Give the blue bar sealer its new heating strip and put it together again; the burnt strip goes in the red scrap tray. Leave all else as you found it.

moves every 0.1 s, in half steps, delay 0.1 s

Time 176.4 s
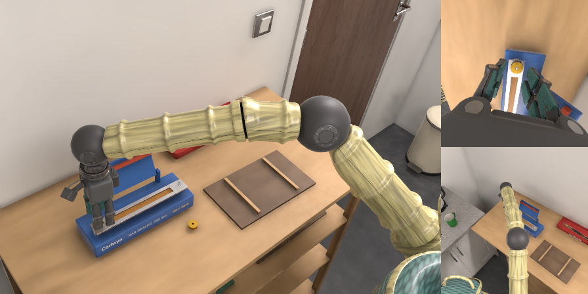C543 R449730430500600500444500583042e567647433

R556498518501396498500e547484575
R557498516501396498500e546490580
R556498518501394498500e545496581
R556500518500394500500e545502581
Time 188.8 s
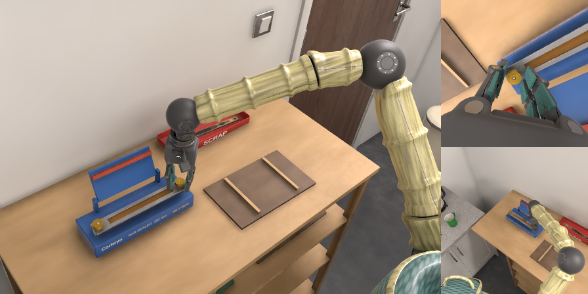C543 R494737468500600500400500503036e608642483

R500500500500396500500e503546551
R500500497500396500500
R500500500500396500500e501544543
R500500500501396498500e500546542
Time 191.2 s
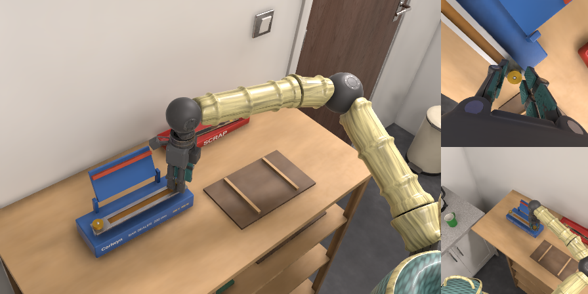C543 R494737468500600500536500593029e605687516

R500500497500564500500e503486495
R500500497500592500500
R500500497500604500500e505472489
R500500497500606500500
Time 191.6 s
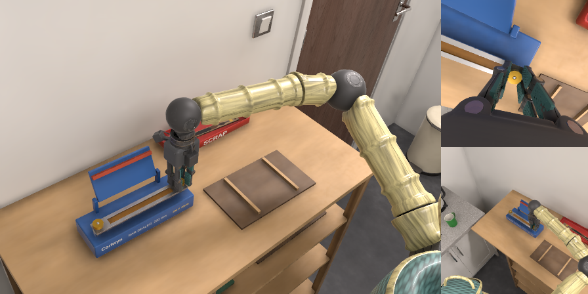C543 R494737468500600500577500563023e605684515

R500500497499604502500e505474489
R500500497499606502500
R500500497499606502500e505470486
R500500497500604500500
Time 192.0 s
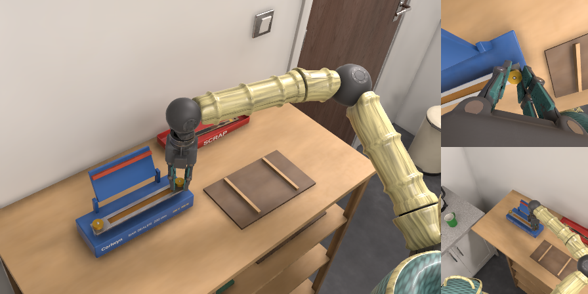C543 R494737468500600500600500490023e606678512

R500500497499606502504e504468484
R500500497499610502500
R500500497499610502500e505464479
R500500497500610500500
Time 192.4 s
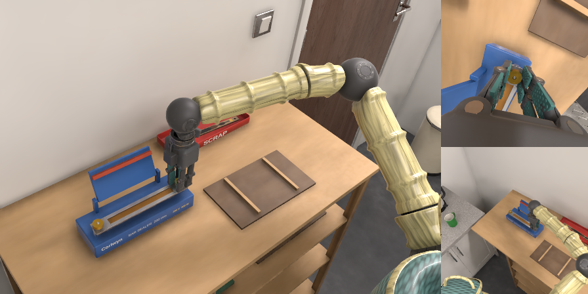C543 R494738468500600500562500422023e608670508

R500500497498608499500e503462475
R500500497499610502500e503462475
R500500497499610502500
R500498497497610500500e502458467
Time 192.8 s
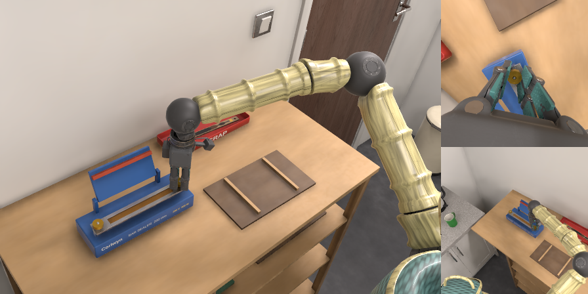C543 R494738468500600500486500401023e608662503

R500498497498610499500e500460466
R500498497500610500500
R500498497500612500500e500456456
R500498497499610502500
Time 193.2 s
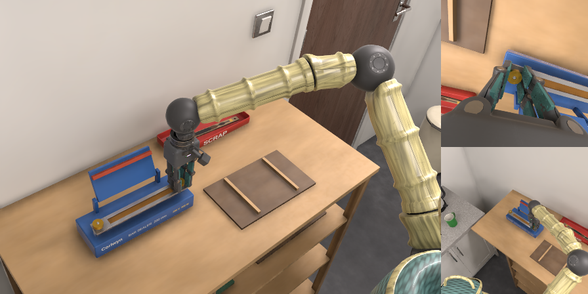C543 R494738468500600500418500443023e609652495

R500498497499610502500e498456452
R500498497500610500500
R500498497500610500500e493454441
R500498497500610500500
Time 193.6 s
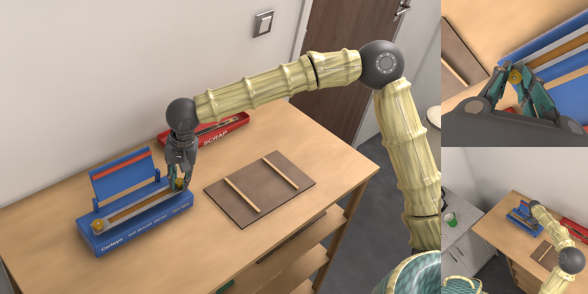C543 R494738468500600500402500521023e608643484

R500498497499612502500e492458433
R500498497500610500500
R500498497500592500500e489468440
R500498497500564500500e489474447
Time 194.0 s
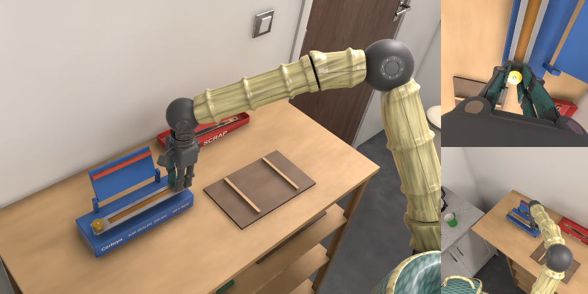C543 R494738468500600500448500585023e606634470

R500498497500532500500
R500498497500512500500
hold
hold
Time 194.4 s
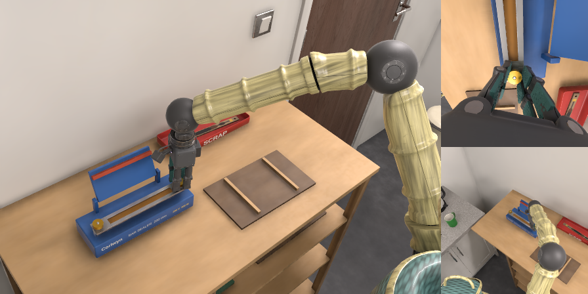C543 R494738468500600500469500595023e604630462

R500498497500482500513
R500498497500462500500
R500498497500432500500
R501500498502404501500e513532564
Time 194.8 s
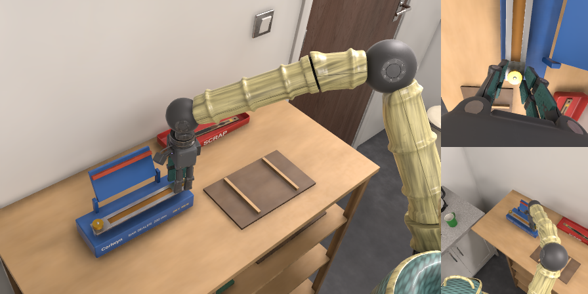C543 R494738468500600500451500587037e605631464

R502502501500392500500
R500502503501392498500e512544573
R498498499501390498500
R498500499500390500500e508546565
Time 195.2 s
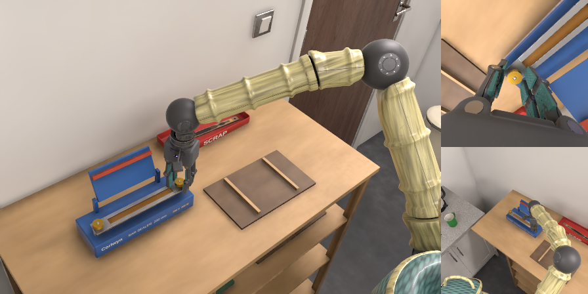C543 R494738468500600500404500526036e607639478

R500500500500392500500e507548562
R502500501500392500500
R500500500500392500500e502546548
R500500497500392500500e501548547
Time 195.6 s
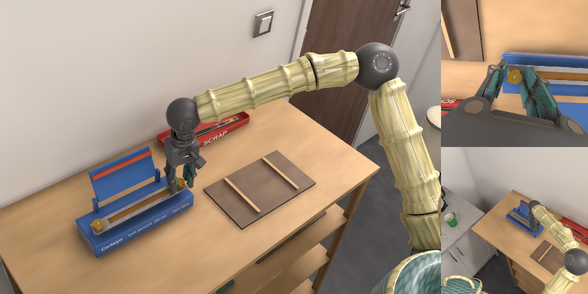C543 R495737468500600500414500448036e609648491

R498502499501392498500e498548543
R500502500503392500500
R500500497500390500500e500544534
R501498498500390500500
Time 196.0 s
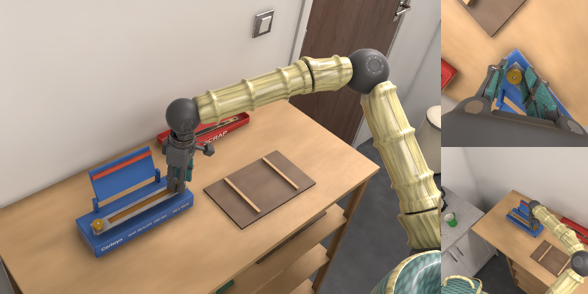C543 R494738468500600500478500402036e609658500

R500502500500390500500e497544532
R500500500501392498500
R500500500501390498500e494542525
R498500499500390500500
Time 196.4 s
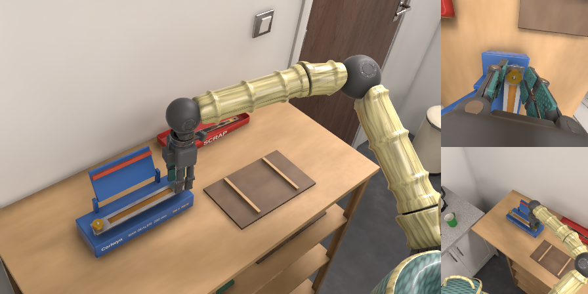C543 R494738468500600500556500417036e608667506

R500502500500392500500e495542524
R500500500502392501500
R500500497502390501500e494536518
R500500497501390498500
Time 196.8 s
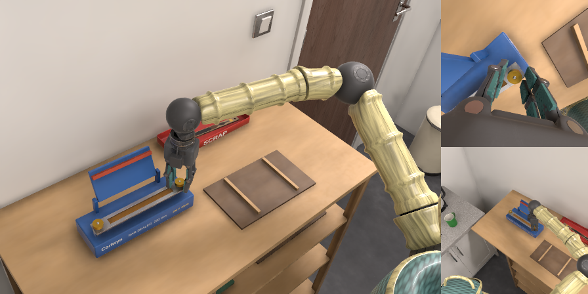C543 R494738468500600500599500484036e607675511

R500500500501392498500e494534515
R500500500500396500500
R500500500500418500500e497526510
R501500498500450500480
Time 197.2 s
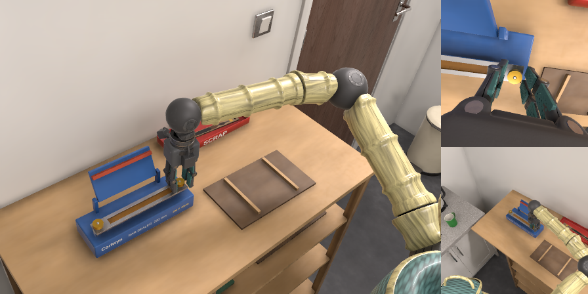C543 R494738468500600500582500557036e606682514

R500500497500492500500
R498500499500528500500
R498500499500564500500e502484494
R498500499500590500500
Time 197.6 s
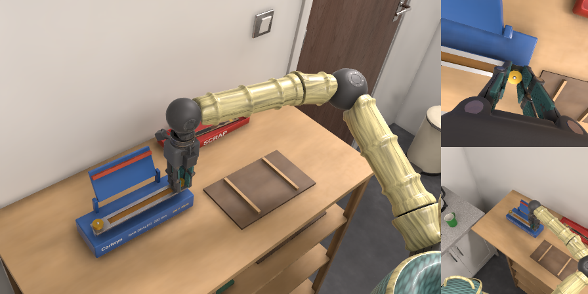C543 R494738468500600500583500555023e606683514

R498500499500602500500e505472489
R500500497500606500500
R500500497499608502500e506468485
R500500497499610502500
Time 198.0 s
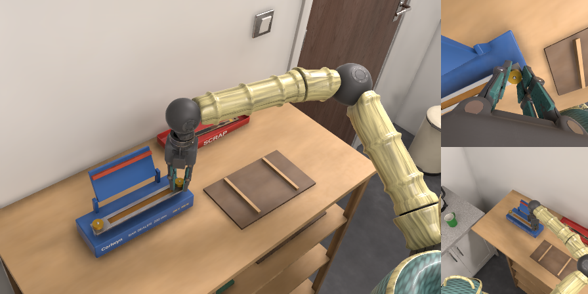C543 R494738468500600500599500483023e606677512

R501500498499610502500e506466482
R500500497500610500500
R500498497500610500500e504464478
R500498497500610500500
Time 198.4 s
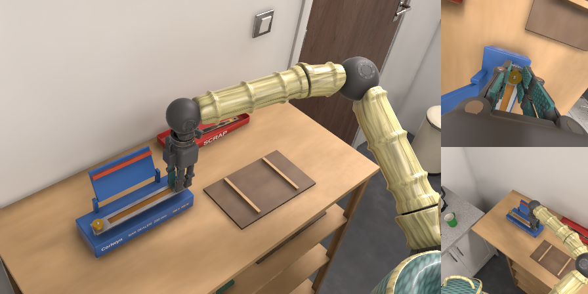C543 R494738468500600500555500417023e608669507

R500498497499610502500e504460474
R500498497499610502500
R500498497499610502500e503458468
R500498497498610499500
